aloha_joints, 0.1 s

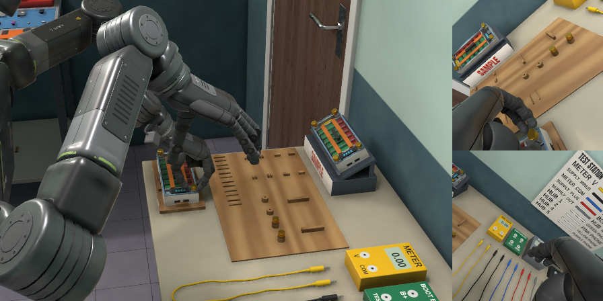R joints 126 56 -76 114 -91 98 -123, 434 -228 358, 0 0 -100, 100 0 0, 96, tips 15 -12 123, 21 106 124, 4 106 125, -13 107 122, -28 104 102. L joints 106 45 -113 127 46 -70 93, 452 140 54, 0 -1 -100, -100 3 0, 19, tips 15 -30 124, 24 -64 125, 6 -64 125, -10 -40 66, -21 -39 59. Torso joints 218. Base. Camera 300 -1028 856, 16 84 -52, 98 -19 0
[1.842, 0.790, -1.970, 2.217, 0.808, -1.217, 1.615, 0.20, 0.015, -0.030, 0.124, 0.024, -0.064, 0.125, 0.006, -0.064, 0.125, -0.010, -0.040, 0.066, -0.021, -0.039, 0.059, 2.198, 0.982, -1.330, 1.994, -1.586, 1.718, -2.140, 1.00, 0.015, -0.012, 0.123, 0.021, 0.106, 0.124, 0.004, 0.106, 0.125, -0.013, 0.107, 0.122, -0.028, 0.104, 0.102, 0.218, 0.000, 0.000, 0.000]

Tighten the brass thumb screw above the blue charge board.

[1.797, 0.585, -1.901, 2.127, 0.954, -1.629, 2.141, 0.20, 0.015, -0.031, 0.124, 0.023, -0.063, 0.125, 0.006, -0.063, 0.125, -0.010, -0.040, 0.065, -0.021, -0.039, 0.059, 2.199, 0.982, -1.330, 1.993, -1.586, 1.718, -2.141, 1.00, 0.015, -0.012, 0.123, 0.021, 0.106, 0.124, 0.004, 0.106, 0.125, -0.013, 0.107, 0.122, -0.028, 0.104, 0.102, 0.218, 0.000, 0.000, 0.000]
